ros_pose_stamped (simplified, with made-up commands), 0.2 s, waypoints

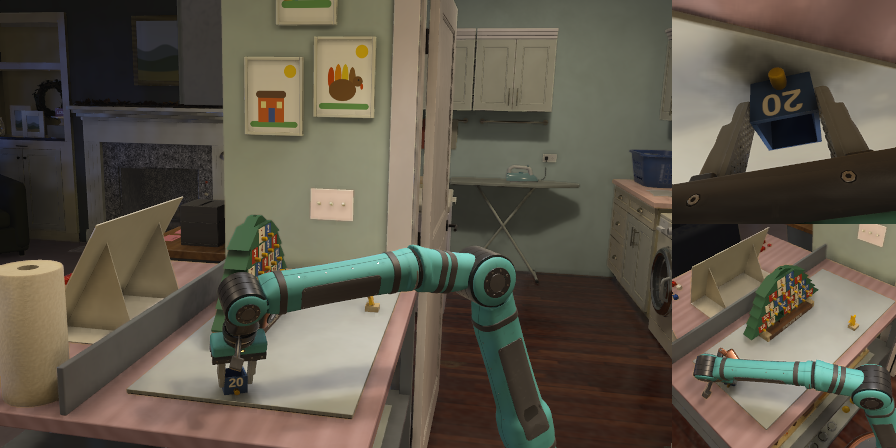R 686 411 45, 25 -32 -92, 80 60 0, 50. Base. Camera 71 1576 638, 31 -93 -19, -95 -32 2
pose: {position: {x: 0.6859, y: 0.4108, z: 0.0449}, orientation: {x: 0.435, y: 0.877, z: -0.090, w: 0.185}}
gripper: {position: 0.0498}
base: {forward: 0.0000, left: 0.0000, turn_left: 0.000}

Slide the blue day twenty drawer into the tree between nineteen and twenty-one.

pose: {position: {x: 0.6864, y: 0.4109, z: 0.0453}, orientation: {x: 0.435, y: 0.877, z: -0.090, w: 0.185}}
gripper: {position: 0.0648}
